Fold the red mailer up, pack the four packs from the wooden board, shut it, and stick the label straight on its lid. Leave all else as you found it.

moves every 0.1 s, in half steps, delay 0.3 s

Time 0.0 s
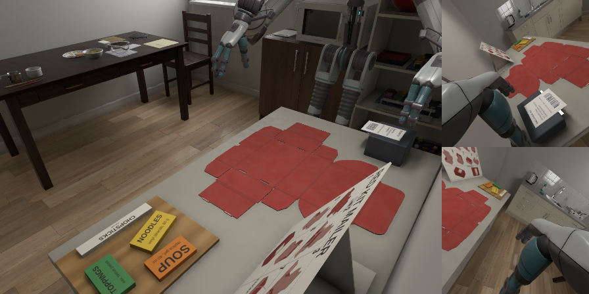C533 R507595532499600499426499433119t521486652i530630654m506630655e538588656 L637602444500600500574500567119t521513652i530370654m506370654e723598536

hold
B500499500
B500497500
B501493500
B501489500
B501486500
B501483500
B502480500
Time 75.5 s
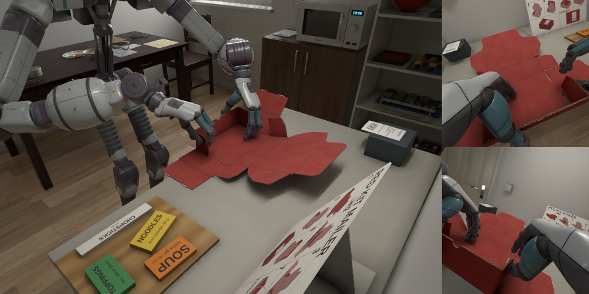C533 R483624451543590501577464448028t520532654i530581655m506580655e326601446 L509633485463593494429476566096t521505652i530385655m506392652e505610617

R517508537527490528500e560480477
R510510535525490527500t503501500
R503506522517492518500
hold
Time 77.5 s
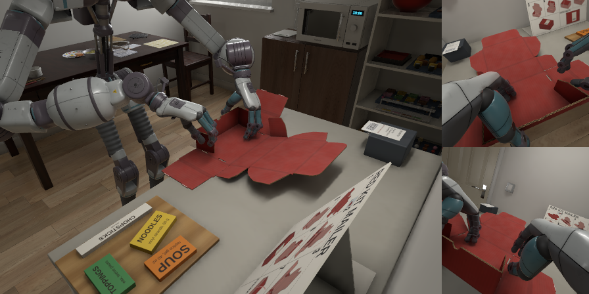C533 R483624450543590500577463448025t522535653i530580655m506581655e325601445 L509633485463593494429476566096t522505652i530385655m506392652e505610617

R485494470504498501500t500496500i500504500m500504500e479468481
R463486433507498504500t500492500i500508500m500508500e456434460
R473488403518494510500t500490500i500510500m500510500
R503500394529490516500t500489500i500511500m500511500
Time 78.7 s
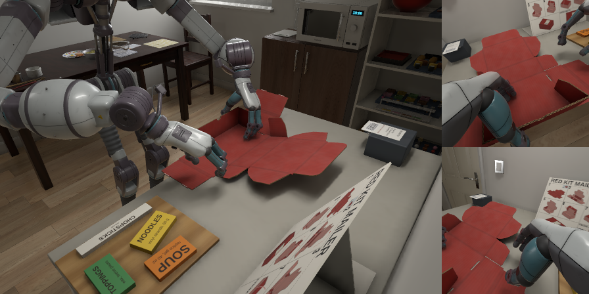C533 R486623413524590537587497451061t521518653i530598655m505599655e337578428 L509633485463593494429476566096t522505652i530385655m506392652e505610617

R564532458523494514500
R566528479514496509500
R566526503506498506500
R556518522
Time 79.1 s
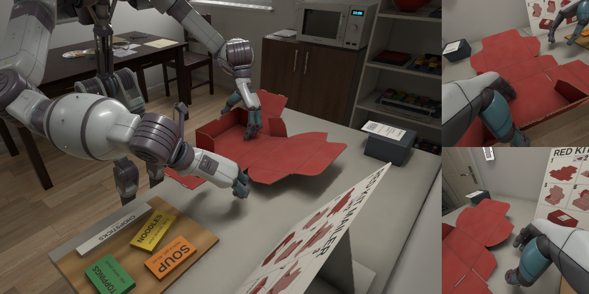C533 R498627400510581558590517459061t521517653i530598655m505599655e366577428 L509633485463593494429476566096t522505652i530385655m506392652e505610617

R543510529
R534506530e510500503
R531502533
R516476528494502498500
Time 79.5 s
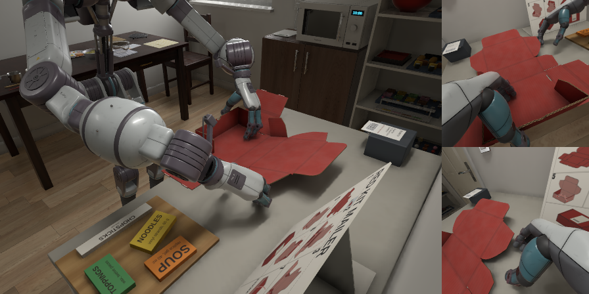C533 R510631400505576565590525464061t521517653i530598655m506599655e388575433 L509633485463593494429476566096t522505652i530385655m506392652e505610617

R496448524490504499500
R479430520486504498500
R470430526486504498500
R469436532486506498500
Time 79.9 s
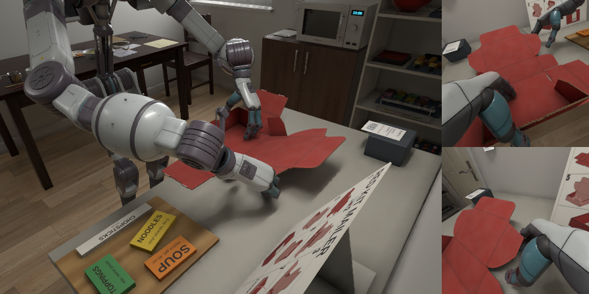C533 R516630407506578563590524463061t521517653i530599655m506599655e388575433 L509633485463593494429476566096t522505652i530385655m506392652e505610617

R467440538484506497500
R461446542485506495500e421478478
R454454546485506493500
R448460548485508493500
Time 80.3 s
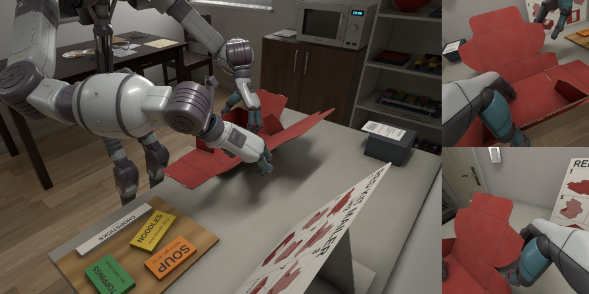C533 R510615412509584554588518457061t521517653i530599655m505599655e373573427 L509633485463593494429476566096t522505652i530385655m506392652e505610617

R447470552485508493500
R447476552487506494500
R447484552489504494500
R465492535493502496500
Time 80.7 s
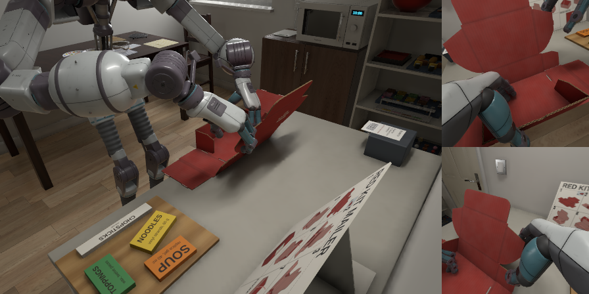C533 R501605421516589542587508451061t521517653i530599655m505599655e356569423 L509633485463593494429476566096t522505652i530385655m506392652e505609617

R490500511498500499500
R522510478505498504500i500499500
R546516454511496506500
R558524443515494507500e568500497
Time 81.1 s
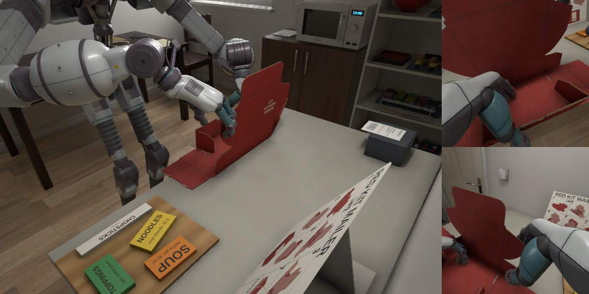C533 R491600431522592533585499447061t521517653i530599655m506599655e342569423 L509633485463593494429476566096t522505652i530385655m506392652e505609617

R558532445516492507500e575500501
R555538446516492507500
R552540450515494507500
R547550452515494507500
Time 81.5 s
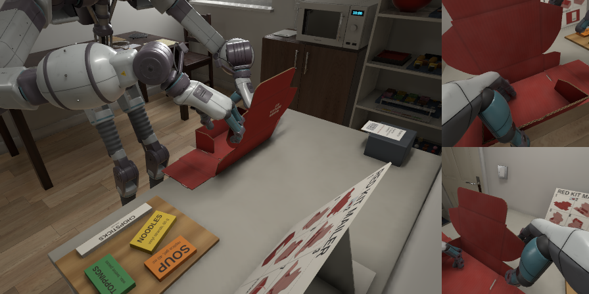C533 R497603425518590539586505449061t521517653i530599655m506599655e351569423 L509633485463593494429476566096t522505652i530385655m506392652e505610617

R541554457513494504500
R528540471
R513520487502500501500
hold
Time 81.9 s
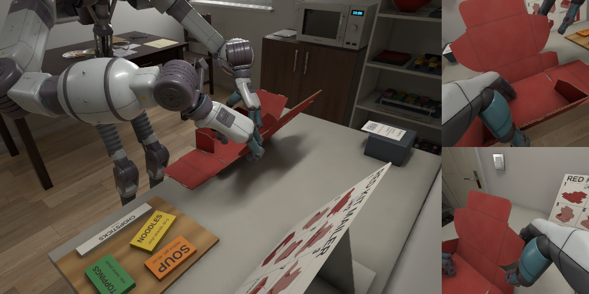C533 R507610415511586550588515455061t521517653i530599655m506599655e367570425 L509633485463593494429476566096t522505652i530385655m506392652e505609617

hold
R482510471
R462518448500502500500
R444526440499504497500
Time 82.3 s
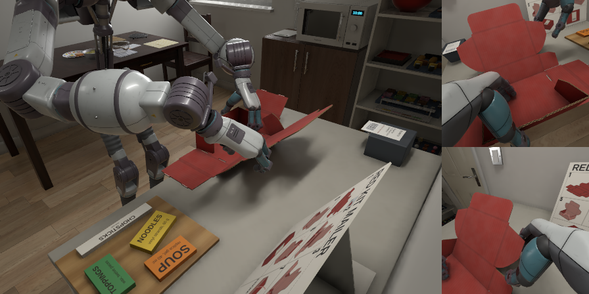C533 R510615412509584554589518457061t521517653i530599655m506599655e373572427 L509633485463593494429476566096t522505652i530385655m506392652e505609617

R442532458e444508492
R443544488499502497500e434512495
R448552519499504497500
R449556540
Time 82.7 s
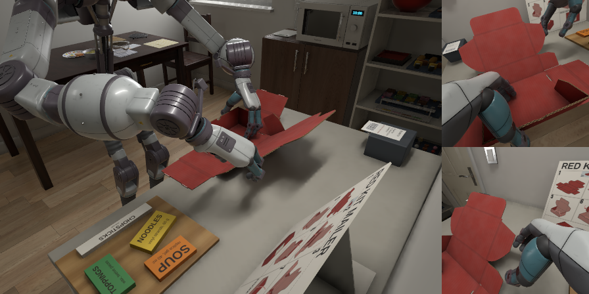C533 R504617404511584553588517456061t521517653i530598655m506599655e368573426 L509633485463593494429476566096t522505652i530385655m506392652e505609617

R454554544501502498500
R467544538
R480534529
R493518516
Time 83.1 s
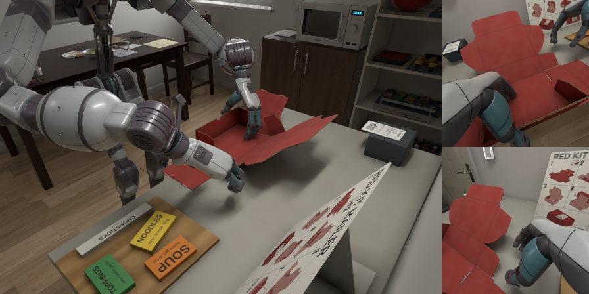C533 R492627406513585552587515454061t521517653i530598655m506599655e353576426 L509633485463593493429476566096t522505652i530385655m506392652e505610617

hold
R503502497500500500500
hold
R503504499499500502500
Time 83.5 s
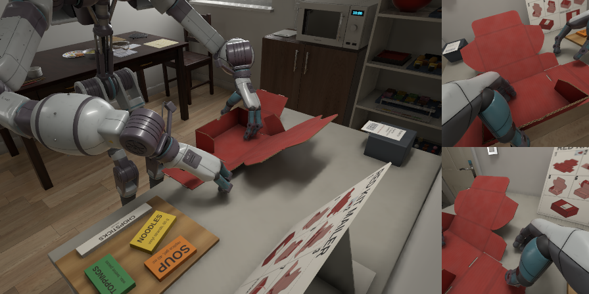C533 R487633413514584552587514453061t521517653i530598655m506599655e346579428 L509633485463593494429476566096t522505652i530385655m506392652e505610617

R503504503494498506500
R504502508486498512500
R505500510480496515500
R505502512482496515500
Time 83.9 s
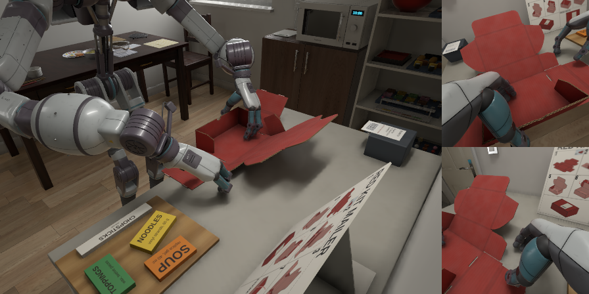C533 R486633413514585551587514453061t521517653i530598655m506599655e346579428 L509633485463593494429476566096t522505652i530385655m506392652e505610617

R512504514488498511500
R519506519
R524504523
R525502521
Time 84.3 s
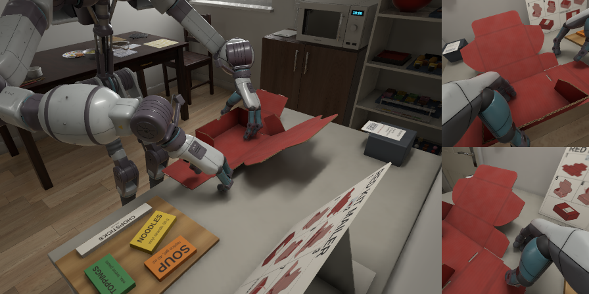C533 R487633415504591541587517453061t521517653i530598655m506599655e348576426 L509633485463593494429476566096t522505652i530385655m506392652e505610617

R523502520e517498499
R520502521
R506490521502502501500
R489478522505506504500
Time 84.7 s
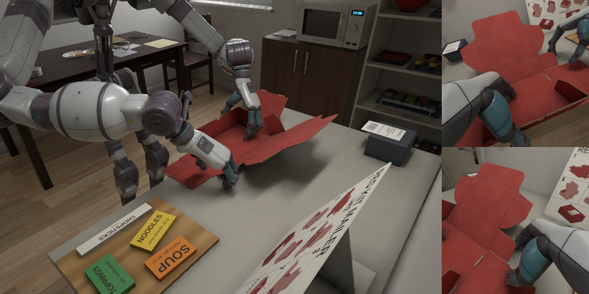C533 R491633420503592540587517453061t521517653i530598655m506599655e352577427 L509633485463593494429476566096t522505652i530385655m506392652e505610617

R482468524505508504500
R487468527505510504500
R493472534507510504500
R502474539507508504500
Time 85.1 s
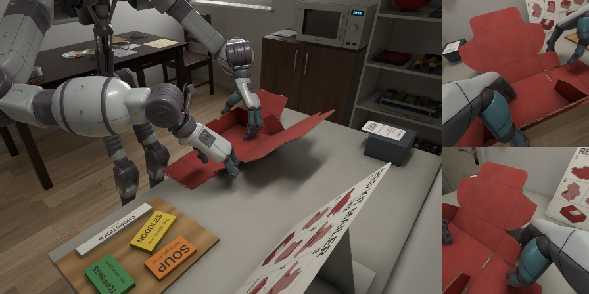C533 R491630425503591541585519451062t521517653i530599655m506599655e352576426 L509633485463593494429476566096t522505652i530385655m506392652e505610617

R512478542503506505500
R520482542498504508500
R529488541493502508500
R536494537489500509500
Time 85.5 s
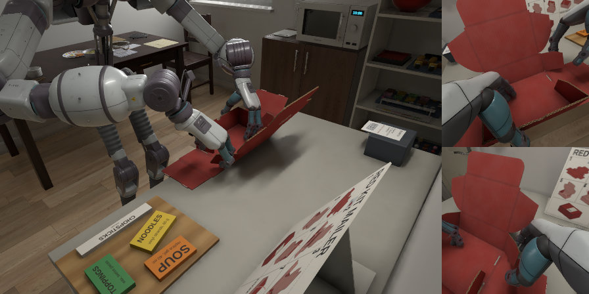C533 R489623432504590544581523446062t521517653i529599655m506599655e350575425 L509633485463593494429476566096t522505652i530385655m506392652e505610617

R539502534487500508500i501499499
R542510533489500509500e558496504
R544516527489500509500
R544522519489500509500i501501500
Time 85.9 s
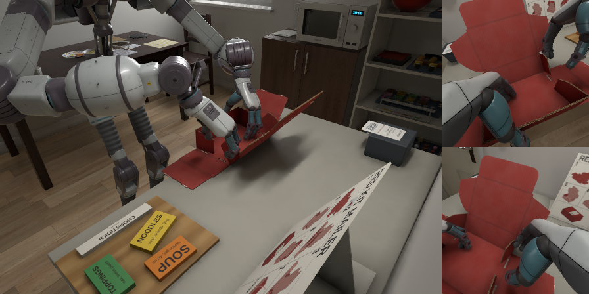C533 R494621440500592539579524443061t521517653i529598655m506599655e357574426 L509633485463593494429476566096t522505652i530385655m506392652e505610617

R542530514489500509500
R537532510489500507500
R524522504i500502501
R507508498
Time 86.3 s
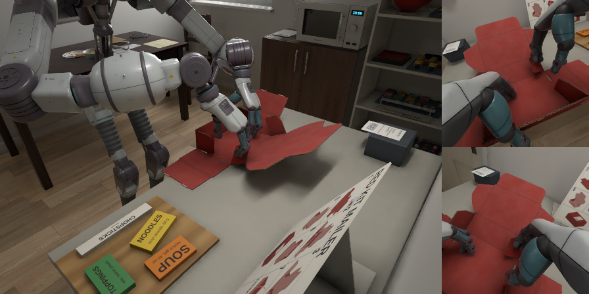C533 R502624445495595532577524441061t521517653i530597654m506599655e369574427 L509633485463593494429476566096t522505652i530385655m506392652e505610617

R484488491505500497500
R464474486510498495500
R453474476513498492500
R452480467514500490500
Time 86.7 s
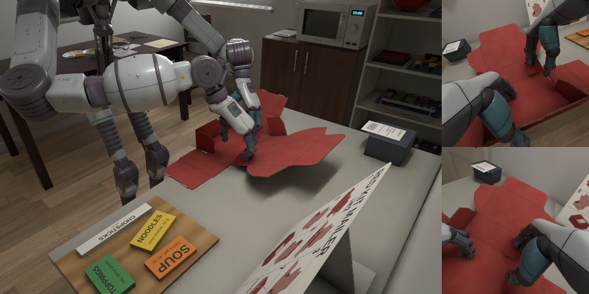C533 R506627446492596528576524440061t521517653i530599655m506599655e375575429 L509633485463593494429476566096t522505652i530385655m506392652e505610617

R454492460516500489500
R459498457516500489500i499499500e432494490
R474504470
hold
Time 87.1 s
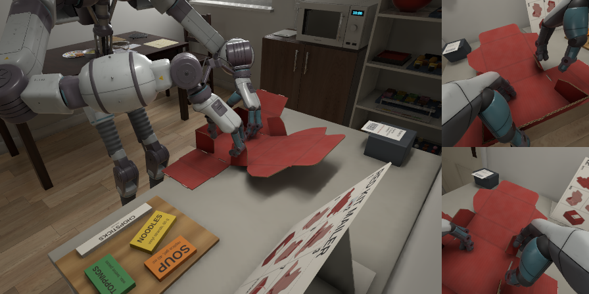C533 R496621442498593536578524442062t521517653i530599655m506599655e363574426 L509633485463593494429476566096t522505652i530385655m506392652e505610617

R503504499502500501500
hold
hold
R495492484515492494500t500502500i500498500m500498500
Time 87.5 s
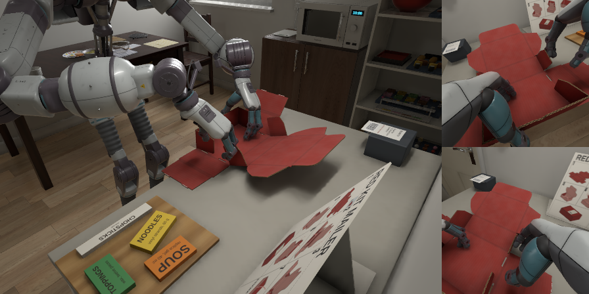C533 R491621437502591541579524444061t521517653i529598655m506599655e354573425 L509633485463593494429476566096t522505652i530385655m506392652e505610617

R488478471528484486500t500505500i500494500m500495500
R489472463533482481500t500509500i500491500m500491500
R495474471533482481500t500511500i500489500m500489500
R505474478535482482500t500509500i500494500m500495500
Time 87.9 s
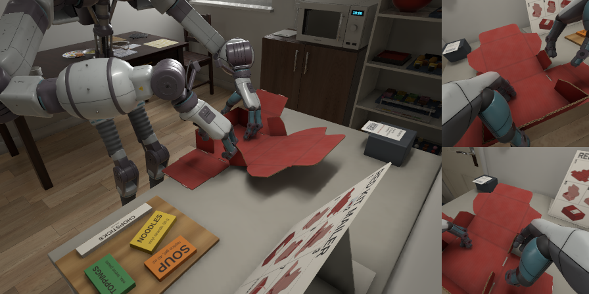C533 R491620436503588547582525448060t522518653i529597655m506598655e353574425 L509633485463593493429476566096t522505652i530385655m507392652e505610617

R511476485535482482500t500503500i500496500m500495500
R523480488533488481500t500503500
R528488490531496483500t500503499i500495499m500497499
R529500495527510481500t500501500i500499500m500499500
